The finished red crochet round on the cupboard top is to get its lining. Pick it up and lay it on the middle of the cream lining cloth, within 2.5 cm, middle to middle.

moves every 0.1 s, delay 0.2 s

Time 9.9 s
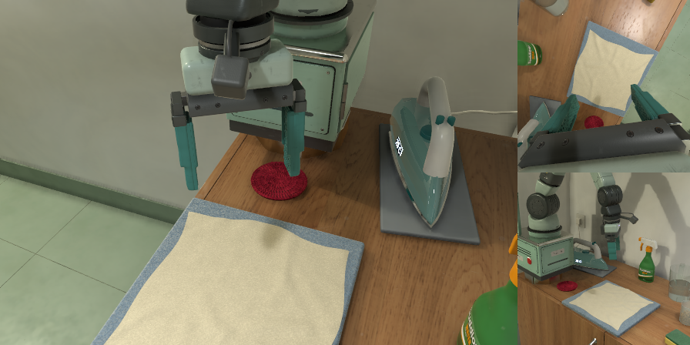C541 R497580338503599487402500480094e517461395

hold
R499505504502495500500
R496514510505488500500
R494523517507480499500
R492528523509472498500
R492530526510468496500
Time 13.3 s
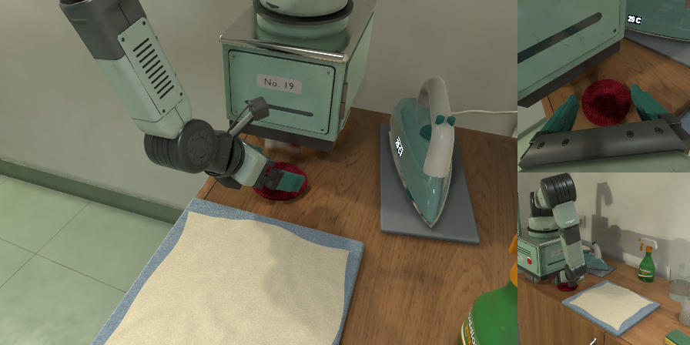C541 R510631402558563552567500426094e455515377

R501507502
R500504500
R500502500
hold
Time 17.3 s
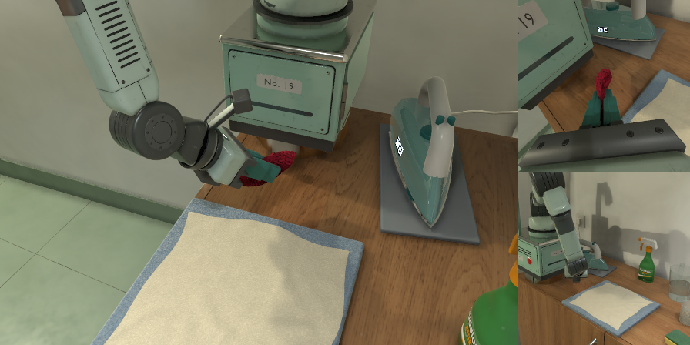C541 R506620387568563537548500412008e452505385

hold
R498500489500509500500
R496499476501518499500
R493498462501528498500
R492498452500535498500e478508530
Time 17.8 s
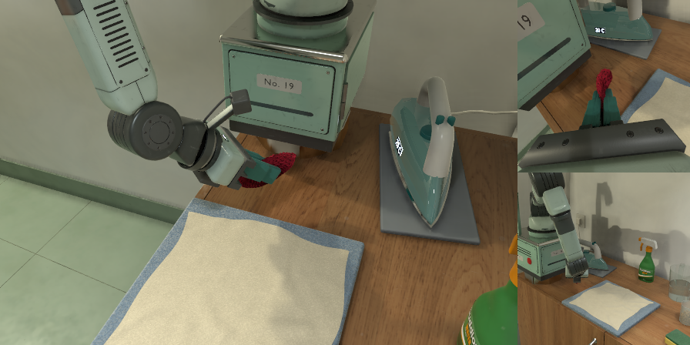C541 R506620384571563531540500408008e450506388

R489499447500539498500e476511534
R488501446499539498500e477515534
R487504447499539498500e476522535
R487508450499538498500
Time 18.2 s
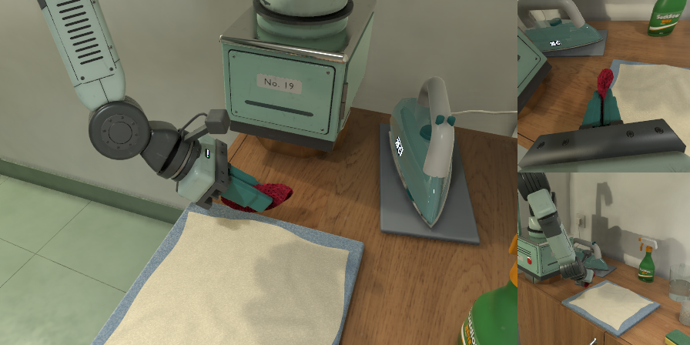C541 R503619367580561500499501400008e444509397

R487513456499535499500
R488517463499531499500
R491518475499521499500
R494517485499511500500
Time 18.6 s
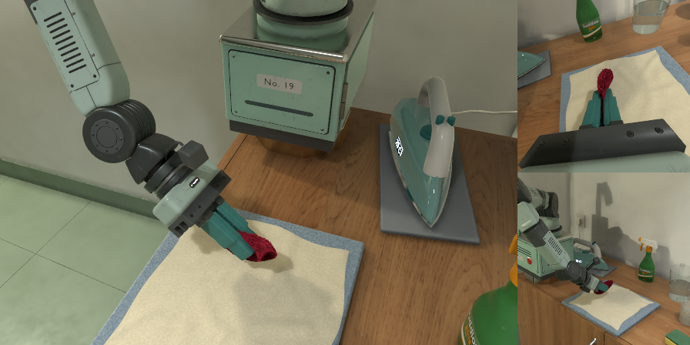C541 R498623346570558459449501414008e434521410

R497513493
R500508497
R500504500
R500502500500501500500
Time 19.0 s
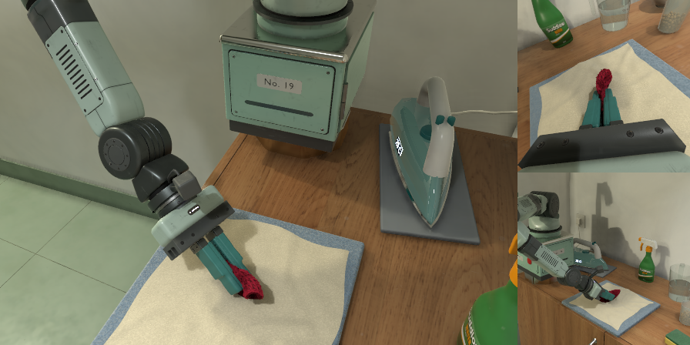C541 R496629339561557445433500426008e429536418

hold
hold
R500500500500500500540
R500500500500500500540
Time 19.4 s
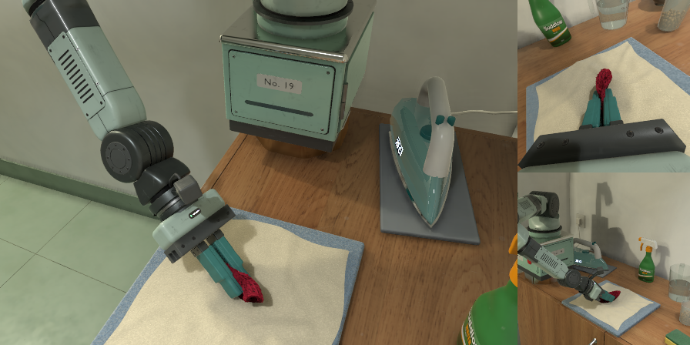C541 R496630339560557444432500427008e429538419

R500500500500500500540
R500500500500500500540
R500500500500500500540
R500500500500500500537
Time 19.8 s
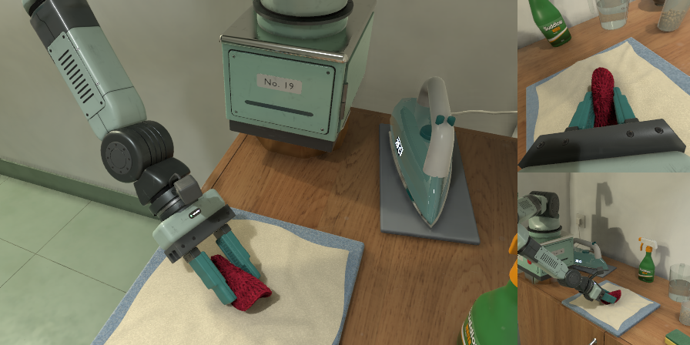C541 R496630339560557444432500427050e429538419

hold
hold
R500499500
R498493502
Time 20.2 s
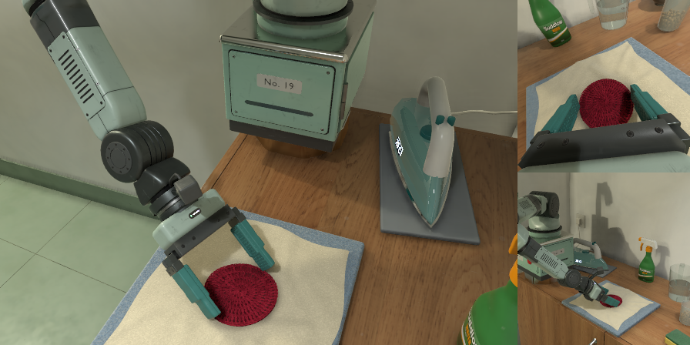C541 R496630339560557444432500427094e429538419

R496485504
R492474508
R488465512
R484462515
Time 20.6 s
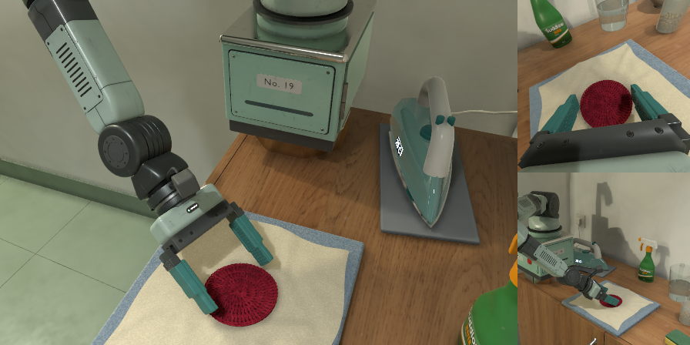C541 R495627339560557444432500427094e429535420

R483465516
R486473513
R490483509
R495491505
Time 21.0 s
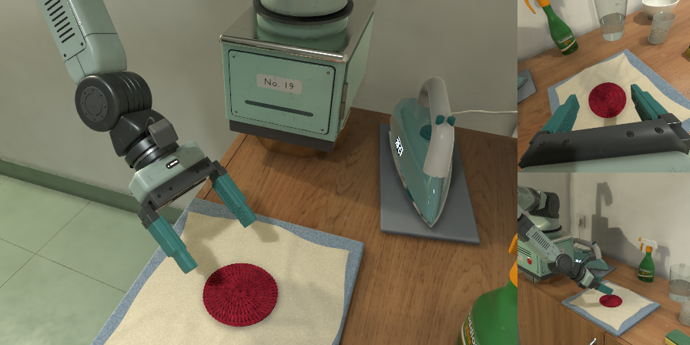C541 R489613345560558444432500427094e433515425

R498497502
hold
hold
hold
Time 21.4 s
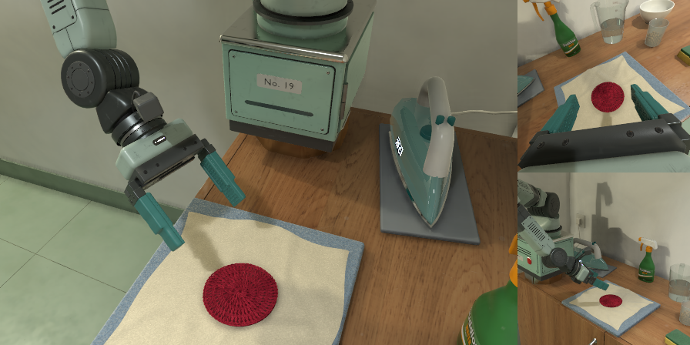C541 R486608348560557444432500427094e435509427

hold
hold
hold
hold
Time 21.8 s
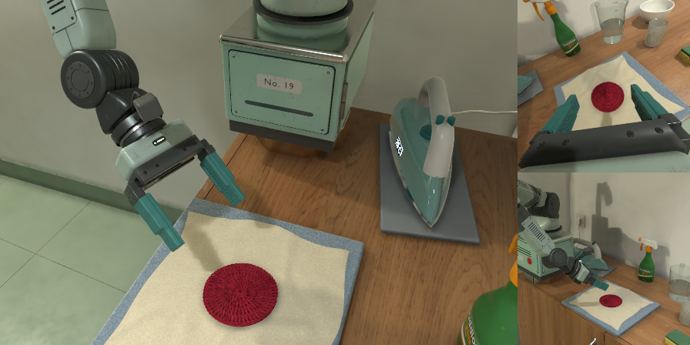C541 R486608348560557444432500427094e435509427

hold
hold
hold
hold
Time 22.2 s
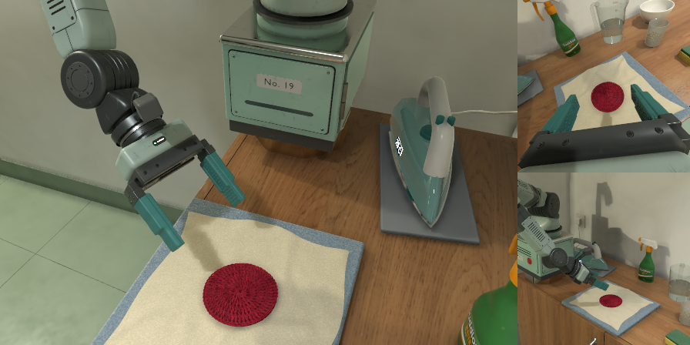C541 R486608348560557444432500427094e435509427

done
